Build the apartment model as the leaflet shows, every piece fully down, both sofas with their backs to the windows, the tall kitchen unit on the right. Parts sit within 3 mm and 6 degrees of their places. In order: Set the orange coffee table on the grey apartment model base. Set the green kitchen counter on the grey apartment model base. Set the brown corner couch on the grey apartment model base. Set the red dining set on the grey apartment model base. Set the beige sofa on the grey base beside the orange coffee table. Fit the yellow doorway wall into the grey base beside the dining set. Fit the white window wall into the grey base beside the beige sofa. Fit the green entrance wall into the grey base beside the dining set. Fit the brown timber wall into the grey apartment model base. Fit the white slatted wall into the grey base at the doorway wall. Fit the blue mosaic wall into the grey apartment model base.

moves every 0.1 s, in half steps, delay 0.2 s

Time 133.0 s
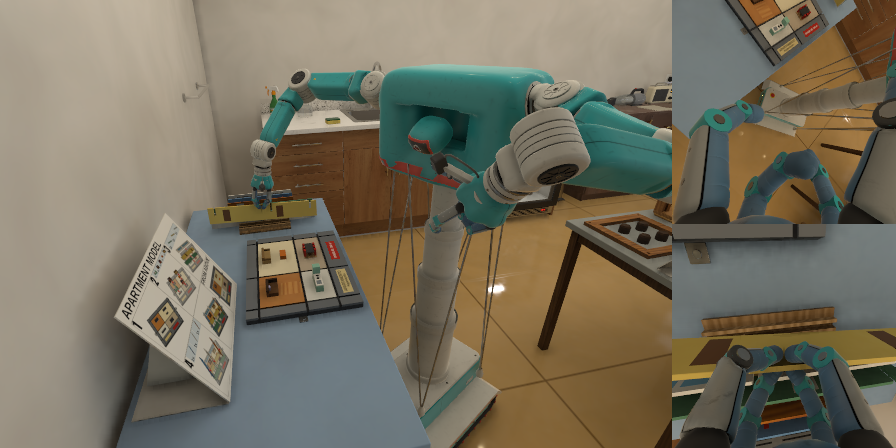C527 R424640566486599497422491562009t500489623i510500623m500511622r489500622e467540612 L547572386476576560471435570071t500602602i533500623m500517579r467500623e625547383

R537462435499538498500m500495498
R537474432499540498500t500504498i493500497m500494497r506500497
R538484434500540500500t500505497i492500496m500493496r507500496
R537490432498538501500m500492496
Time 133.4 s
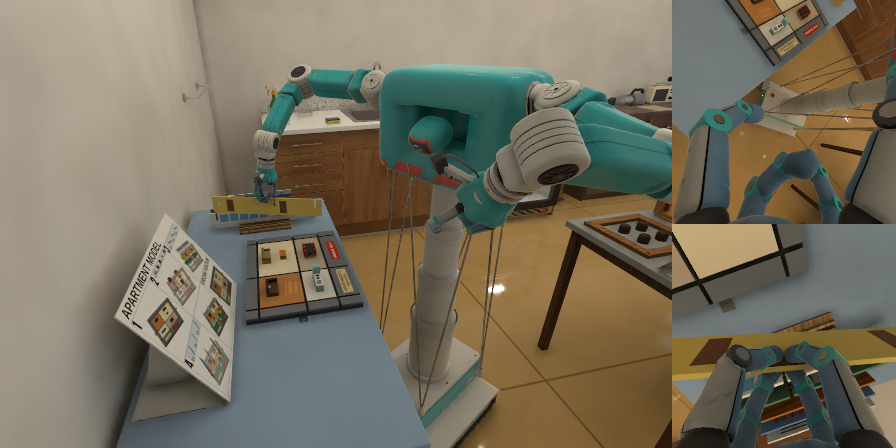C527 R432631553486599501442491581009t500489622i511500622m500511622r489500622e465539609 L547572386476576560471435570071t500602602i533500623m500517579r467500623e625547383

R537494432498538501500
R539496431499540498500t500506497i491500495m500492496r508500496e476526452
R539498431499540498500t500507497i490500495m500490495r509500496e477530445
R539498431500540500500i489500494r510500495
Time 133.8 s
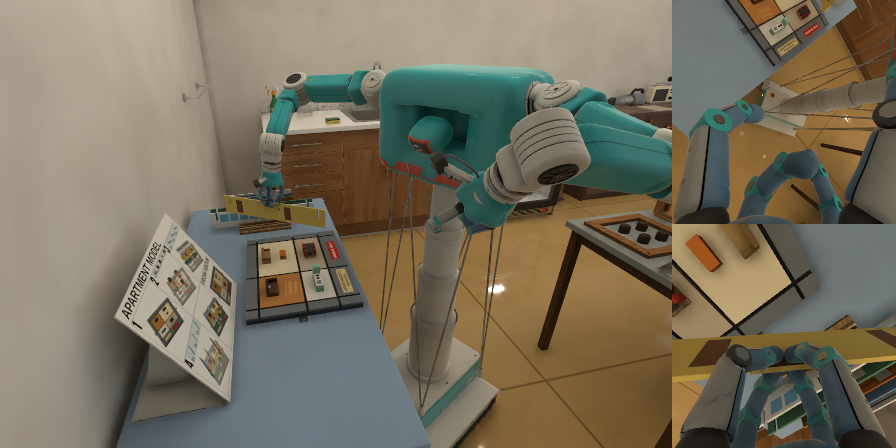C527 R440630538487599504468492594008t500489622i510500622m500511622r489500622e461545600 L547572386476576560471435570071t500602602i533500623m500517579r467500623e625547383

R538498434500540500500
R538498434498538501500t500506497i490499495m500491495r509499495
R537498432498538501500t500505497i492499496m500492496r508499496
R537498432498540501500m500493497r507499497
